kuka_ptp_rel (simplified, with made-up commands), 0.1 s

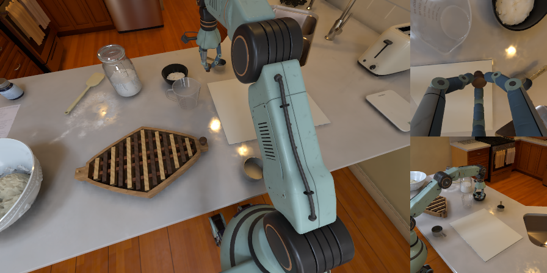R joints 1 43 47 0 82 38, 638 -11 155, 1 -1 -100, 78 -62 1, 22, tips 0 -18 146, 17 10 149, -16 10 149. Torso joints 277. Base. Camera 38 190 596, 49 -15 -86, -30 -96 0

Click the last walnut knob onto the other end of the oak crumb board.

PTP_REL {A1 -2.40, A2 -2.67, A3 3.94, A4 -0.36, A5 -1.36, A6 2.20}
GRIP(7.5)
